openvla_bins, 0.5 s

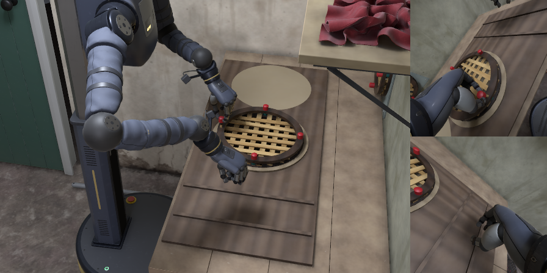R 84 130 1670, 1 77 64, 98 12 -16, 14, tips 15 26 124, 15 67 126, 6 43 74, -10 40 66, -21 39 60. L 58 -66 1970, 1 77 63, -74 -42 52, 7, tips 15 -31 124, 16 -60 125, 7 -45 63, -10 -43 56, -22 -41 51. Base. Camera 1285, -1 -77 -63

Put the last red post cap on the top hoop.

128 128 128 128 128 128 37 128 128 128 128 128 128 128 128 128 128 128 128 128 128 128 129 136 132 128 128 128 0 128 128 128 128 128 128 128 128 128 128 128 128 128 128 128 128 128 128
